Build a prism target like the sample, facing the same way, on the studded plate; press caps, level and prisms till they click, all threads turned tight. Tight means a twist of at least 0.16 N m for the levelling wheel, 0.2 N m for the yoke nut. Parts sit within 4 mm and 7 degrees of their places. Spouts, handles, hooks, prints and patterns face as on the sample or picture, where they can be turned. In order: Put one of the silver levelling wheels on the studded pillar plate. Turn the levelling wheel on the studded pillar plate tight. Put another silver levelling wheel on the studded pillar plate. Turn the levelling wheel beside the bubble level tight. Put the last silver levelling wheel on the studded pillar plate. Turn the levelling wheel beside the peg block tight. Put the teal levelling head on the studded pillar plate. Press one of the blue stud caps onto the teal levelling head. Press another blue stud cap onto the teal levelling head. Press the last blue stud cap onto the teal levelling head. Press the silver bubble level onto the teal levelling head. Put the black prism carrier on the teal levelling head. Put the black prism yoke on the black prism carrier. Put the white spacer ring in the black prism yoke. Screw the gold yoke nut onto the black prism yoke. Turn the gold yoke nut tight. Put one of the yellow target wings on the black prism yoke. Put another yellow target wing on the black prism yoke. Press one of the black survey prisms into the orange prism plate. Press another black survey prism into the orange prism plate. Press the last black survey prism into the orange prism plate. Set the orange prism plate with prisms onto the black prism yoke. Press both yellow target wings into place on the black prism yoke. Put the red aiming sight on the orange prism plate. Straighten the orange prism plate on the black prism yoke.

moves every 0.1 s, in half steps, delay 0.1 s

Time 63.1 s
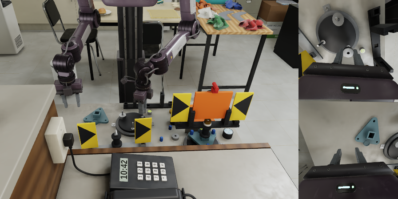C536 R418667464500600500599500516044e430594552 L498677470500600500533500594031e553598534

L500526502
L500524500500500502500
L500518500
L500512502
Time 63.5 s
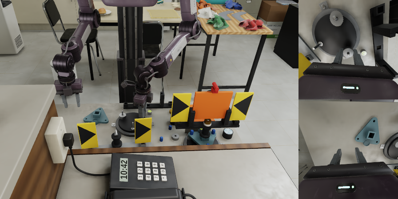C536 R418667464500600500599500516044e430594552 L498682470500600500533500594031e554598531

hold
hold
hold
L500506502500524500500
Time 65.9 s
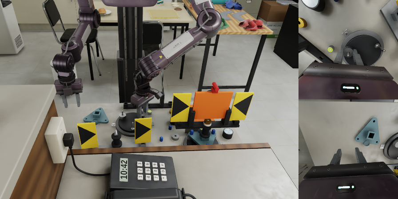C536 R418667465500600500599500516044e430594552 L498684470500600500427500432030e561574481

L500506500500606500500e473466463
L500506500498608500500
L500506500498608500500
L500506498500606500500e473476476
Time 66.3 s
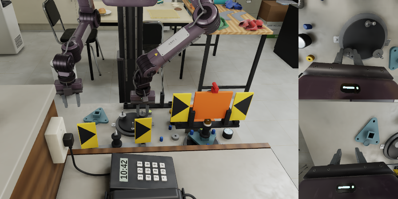C536 R419667465500600500599500516044e430594552 L498684470500600500400500507030e556567473

L500506498500608500500e480484484
L500506498498608500500e488494495
L500506500500600502500e494500499
L500506500500562502500
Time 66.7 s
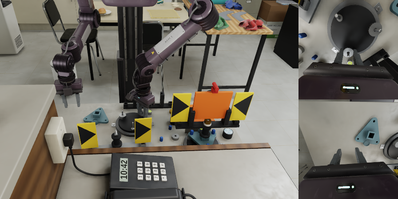C536 R418667465500600500599500516044e430594552 L498684470500600500437500578030e552562469

hold
hold
hold
L498506500500500500514
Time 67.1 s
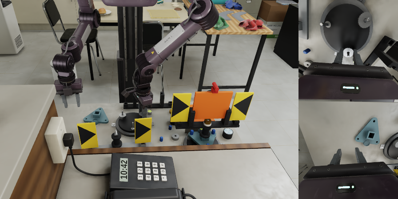C536 R418667465500600500599500516044e430594552 L498684470500600500460500592030e552562469

hold
hold
hold
hold
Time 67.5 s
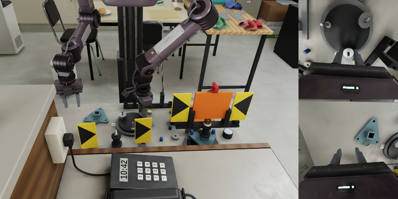C536 R419667464500600500599500516044e430594552 L498684470500600500460500592041e552562469

hold
L501498504498488500500
L503498503498464500500
L502498501500436500500
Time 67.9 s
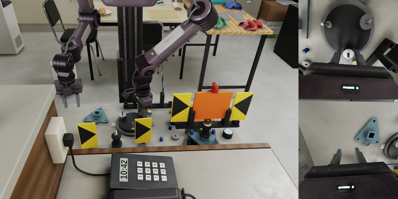C536 R418667464500600500599500516044e430594553 L498685470500600500453500588044e552563469

L500500502500412500500
L500500502500400500500
L500500502500398500500
L500500500500396500500
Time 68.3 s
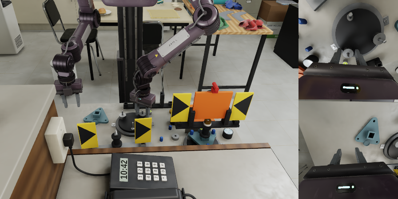C536 R418667464500600500599500516044e430594553 L498684470500600500408500539044e557569475

L500500502500396500500
L502498501500396498500
L500498502500396498500
L500500502498396500500
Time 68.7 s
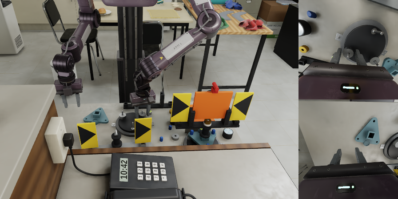C536 R418667464500600500599500516044e430594553 L498684470500600501408500460044e562576484

L500500502498396500500
L500500502500396500500
L499500502500396500500
L500500500500398500500e499524537
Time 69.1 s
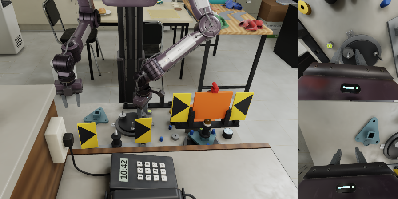C536 R419667464500600500599500516044e430594553 L498684470500600500466500406044e564583493

L500500500500396500500
L500500502500396498500
L499498504500398498500
L499498502498396500500
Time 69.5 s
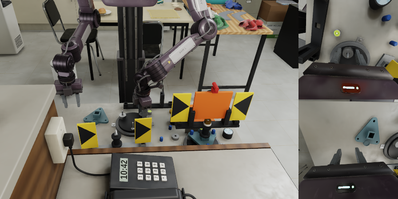C536 R418667464500600500599500516044e430594553 L498685470500600501544500410044e563589503

L500500500498396500500
L500500502500396500500
L500498502500396500500e481518550
L500498500500398500500
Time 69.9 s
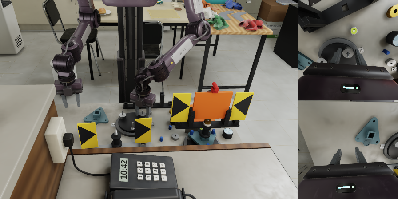C536 R418667464500600500599500516044e430594553 L498685470500600501595500470044e560594516

L500500500498398500500
L499500502498396500500
L500498502500396498500
L499498502500398498500
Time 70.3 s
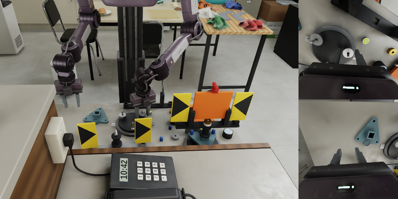C536 R418667464500600500599500516044e430594552 L498684470500600500587500549044e555597528

L498500500498398500500e477504534
L500500500498396500500
L500500502500398500500
L500500502500398498500
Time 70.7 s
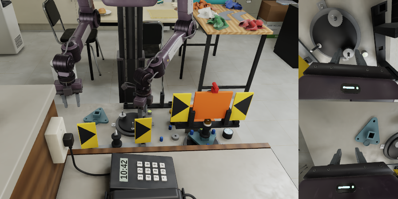C536 R418667464500600500599500516044e430594552 L498685470500600501525500597044e549598537

L500498502498398499500
L500498502498422500500
L500498500500464500500e494500501
L502500500500492498500
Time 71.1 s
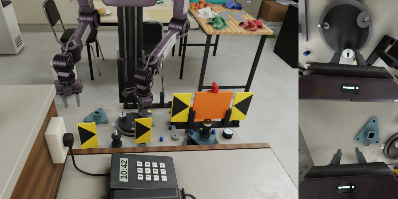C536 R418667465500600500599500516044e430594552 L498684470499600500461499592044e542598543

hold
hold
L501498504500502500460
L499498504500500500460
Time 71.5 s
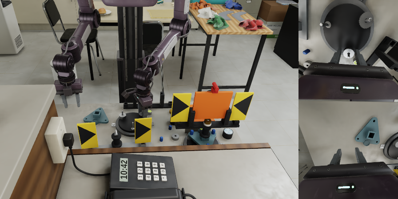C536 R418667464500600500599500516044e430594552 L498685470500600500460500592044e543598542

L500498502500500500460
L500500500500500500462
hold
hold
L500500500500514500500
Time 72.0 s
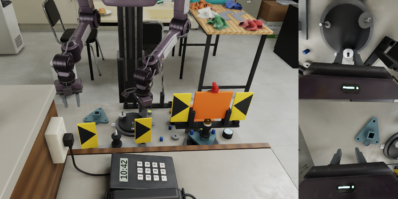C536 R418667465500600500599500516044e430594552 L498684470500600500460500592030e543598542

L500500500500538500500
L500500500500566500500
L500500500500590502500
L500500500500604502500
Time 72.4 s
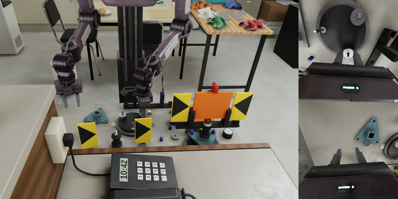C536 R418667464500600500599500516044e430594552 L498684470500600500487500599030e545598540

L500500500500608500500
L500500500500608500500e531496459
L500500500500608500500
L500500500500608500500
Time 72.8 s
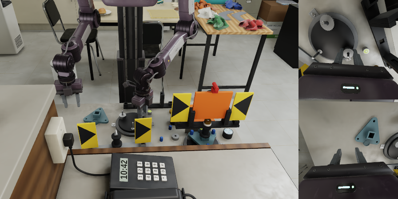C536 R418667464500600500599500516044e430594552 L498685470500600500563500578030e552598534

L500500500500608502500e528490446
L500500500500608500500
L500500500500608500500
L500500500500608502500
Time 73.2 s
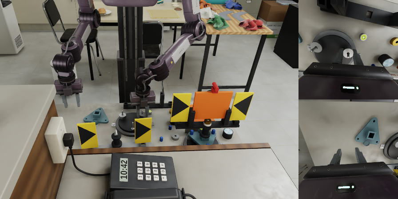C536 R418667464500600500599500516044e430594552 L498685470500600500600500506030e558596522

L500500500500608500500
L500500500500608500500
L500500500500608500500e513474435
L500500500500608500500
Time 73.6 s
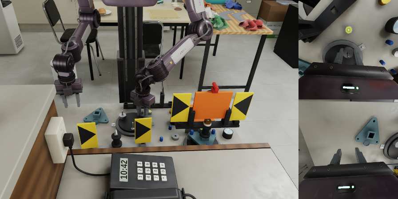C536 R419667464500600500599500516044e430594552 L498685470500600500572500431030e562592510

L500500500500608500500
L500500500500608500500
L500500500500608500500
L500500500500608500500
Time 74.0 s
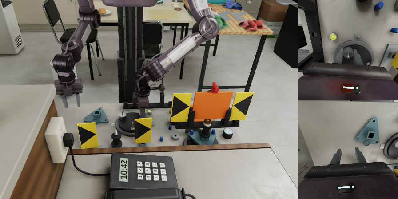C536 R419667464500600500599500516044e430594553 L498685470500600500498500400030e564586498

L500500500500610500500
L500500500500608500500
L500500500500608500500
L500500500500608500500e482466453
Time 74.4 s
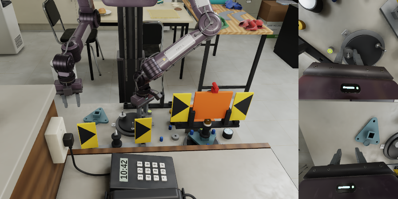C536 R418667464500600500599500516044e430594553 L498685470500600500425500434030e563579488

L500500500500606500500
L500500500500606500500
L500500500500608500500
L500500500500608500500
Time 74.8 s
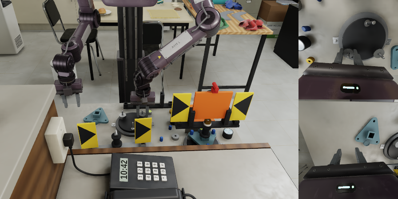C536 R418667464500600500599500516044e430594553 L498685470500600500401500511030e560572479

L500500500500608500500
L500500500500608500500
L500500500500606500500e473472476
L500500500500606500500e487488489
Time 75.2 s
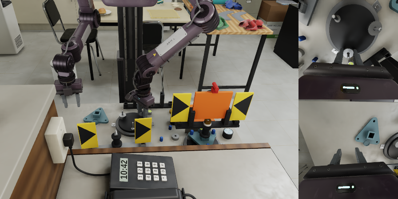C536 R418667464500600500599500516044e430594553 L498685470500600500441500581030e554565471

L500500500500608500500e496498499
L500500500500582500500
L500500500500538500500e495498497
hold
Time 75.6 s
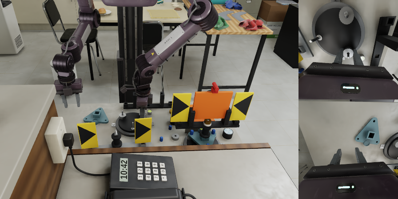C536 R418667465500600500599500516044e430594553 L498685470500600500512500599030e551563469

hold
hold
L500500500500498500514
hold
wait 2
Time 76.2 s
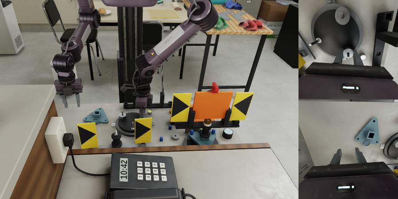C536 R418667464500600500599500516044e430594553 L498685470500600500516500599030e552563469

hold
hold
L501498504500486500500
L501498504500464500500
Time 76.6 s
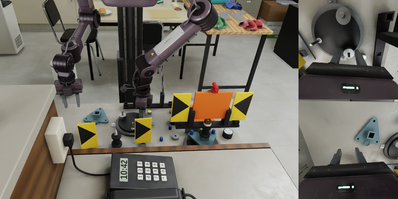C536 R418667464500600500599500516044e430594553 L498685470500600500516500599044e552563469

L500500502500438500500
L500500502500412500500
L502500501498400500500
L500500502498396500500
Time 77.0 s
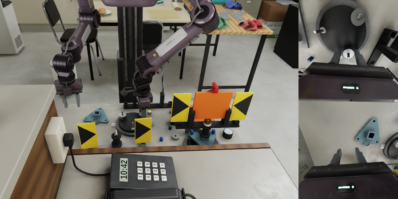C536 R418667464500600500599500516044e430594553 L498685470500600501470499595044e556567473

L500498502500396500500
L500498502500396500500
L500500502500396500500
L500500502500396500500
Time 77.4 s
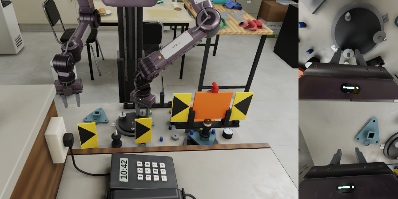C536 R418667464500600500599500516044e430594553 L498685470500600500410500545044e561574481

L500500500500396498500
L500500502500396498500
L500500502500396500500
L500498502500396500500
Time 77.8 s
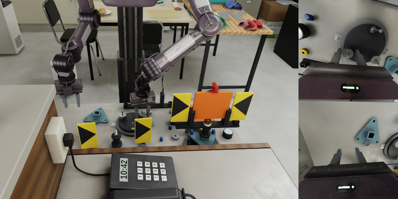C536 R418667464500600500599500516044e430594553 L498685470500600500406500466044e563581490

L500498502500396500500
L500500502498398500500
L500500502498396499500
L499498502500396498500
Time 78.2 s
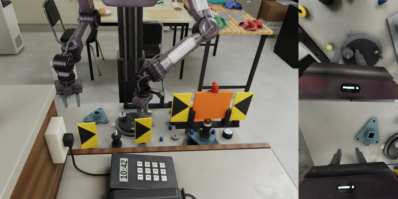C536 R418667464500600500599500516044e430594553 L498685470500600500460500409044e564587501

L498498500500396500500
L500500500500396500500
L500500502500396500500
L499500502498398500500
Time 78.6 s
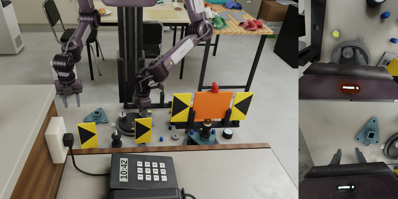C536 R418667464500600500599500516044e430594553 L498685470500600501539500408044e561593513

L499498502498398500500
L500498502500396500500
L500500502500396500500
L500500500500398498500
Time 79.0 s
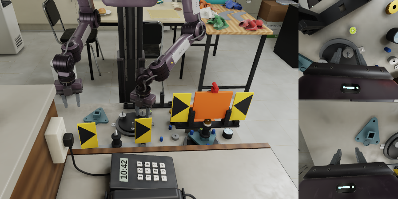C536 R418667464500600500599500516044e430594553 L498685470500600501593501464044e556597526

L500498500500398498500e477504534
L498498500498398500500
L500500500498398500500
L500500502500396498500
